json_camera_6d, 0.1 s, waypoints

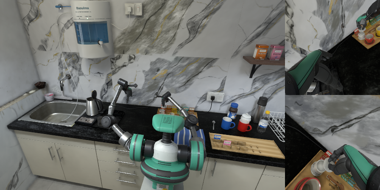R 216 103 1755, 2 82 57, 4 -57 82, 6, tips 15 37 124, 24 53 125, 5 62 125, -10 43 56, -22 42 51. L -119 31 1511, 1 89 45, -20 44 -88, 96, tips 15 12 123, 21 -106 124, 4 -106 125, -13 -107 122, -28 -104 102. Base. Camera 1010, -1 -89 -45
{"right": {"position": [0.216, 0.103, 1.755], "rotation": [-0.999, -0.011, 0.046, 0.044, -0.572, 0.819], "gripper": 0.006, "thumb": [0.015, 0.037, 0.124], "index": [0.024, 0.053, 0.125], "middle": [0.005, 0.062, 0.125], "ring": [-0.010, 0.043, 0.056], "little": [-0.022, 0.042, 0.051]}, "left": {"position": [-0.119, 0.031, 1.511], "rotation": [0.980, 0.081, -0.182, -0.199, 0.440, -0.876], "gripper": 0.096, "thumb": [0.015, 0.012, 0.123], "index": [0.021, -0.106, 0.124], "middle": [0.004, -0.106, 0.125], "ring": [-0.013, -0.107, 0.122], "little": [-0.028, -0.104, 0.102]}, "base": [0.000, 0.000, 0.000]}

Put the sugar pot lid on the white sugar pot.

{"right": {"position": [0.207, 0.125, 1.773], "rotation": [-0.999, -0.013, 0.039, 0.039, -0.579, 0.814], "gripper": 0.000, "thumb": [0.014, 0.047, 0.121], "index": [0.023, 0.052, 0.124], "middle": [0.005, 0.053, 0.122], "ring": [-0.010, 0.043, 0.056], "little": [-0.021, 0.041, 0.052]}, "left": {"position": [-0.118, 0.031, 1.511], "rotation": [0.980, 0.082, -0.182, -0.200, 0.439, -0.876], "gripper": 0.096, "thumb": [0.015, 0.012, 0.123], "index": [0.021, -0.106, 0.124], "middle": [0.004, -0.106, 0.125], "ring": [-0.013, -0.107, 0.122], "little": [-0.028, -0.104, 0.102]}, "base": [0.000, 0.000, 0.000]}
